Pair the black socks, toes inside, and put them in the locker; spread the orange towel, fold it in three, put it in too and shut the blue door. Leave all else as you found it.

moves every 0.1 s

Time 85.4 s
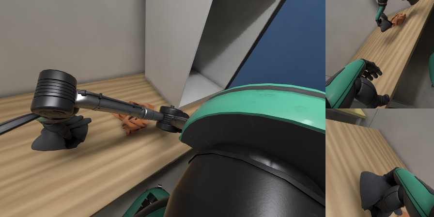C544 R437579302500600500412500548016t515530623i520558624m504565624r488559621l471607600e518579322 L393565194500600508497508400052t515487625i521420625m504419626r487419621l472417610e456518117 E450539

R548494530500498500500
R544493533501497500500t500503499i500497500r500499500
R541493536501497499500
R538494540500498499500
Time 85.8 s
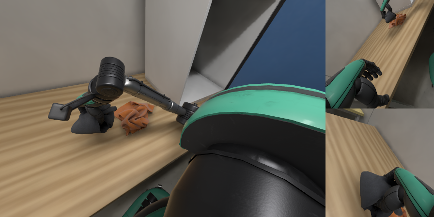C544 R455576315500600500411500545016t515531623i520558625m504565624r488558621l471607600e540577327 L393565194500600508497508400052t515487625i521420625m504419626r487419621l472417610e455518117 E450539

R536494542500498499500t500501500i500498499r500499500
R537494541500498500500
R539494539500498500500t500501500
R543494535t500501500i500499500
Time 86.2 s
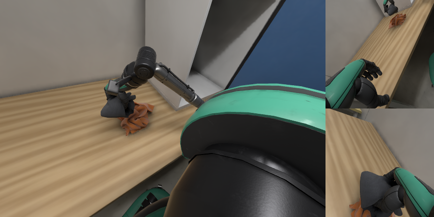C544 R470574332499600500409500542017t516530624i521558625m504565624r488558621l471607600e562572327 L393565194500600508497508400052t515487625i521420625m504419626r487419621l472417610e455518117 E450539

R545494532500499499500e541498481
R548495528501498499500e531509474
R550496524
R553497519500499499500t500501500
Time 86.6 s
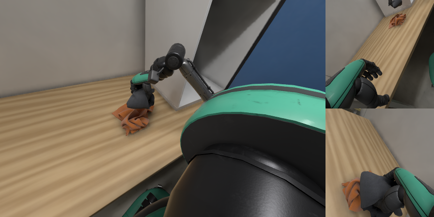C544 R491572342499600500408499540017t516529624i521558625m504565624r488558621l471607600e576574317 L393565194500600508497508400052t515487625i521420625m504419626r487419621l472417610e455518117 E450539

R554498515
R555500511500500498500r500499500
R556502507500500497500t499500500i500499500e518507468
R556503502499500497500e528496466
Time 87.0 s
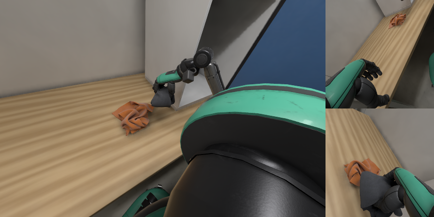C544 R513572346501600500408501539018t515528624i521558625m504565624r488557622l471607600e582580302 L393565194500600508497508400052t515487625i521420625m504419626r487419621l472417610e456518117 E450539

R556503498e532489463
R555503494499500498500t500499500i500499500e527490461
R555503493499500497500m500501501e524488460
R554503496e517491465
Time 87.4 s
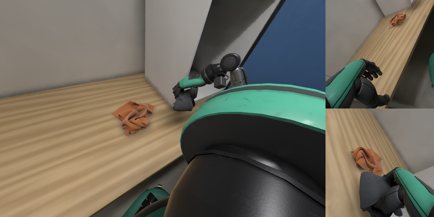C544 R533573344502600499408502539020t515527624i521558625m504565625r488557622l471607600e594577286 L393565194500600508497508400052t515487625i521420625m504419626r487419621l472417610e455519117 E450539

R552503502499502498500
R549505513499508499500
R546505523499512500500
R543505532500515502500
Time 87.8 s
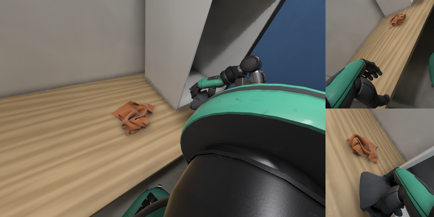C544 R556574350503600499413503549021t515526624i521558625m504566625r488557622l471607600e596576278 L393565194500600508497508400052t515487625i521420625m504419626r487419621l472417610e455518117 E450539

R539505538501516502500i501500500
R532505543502517502500
R524506546502517502500
R514505550504517503500
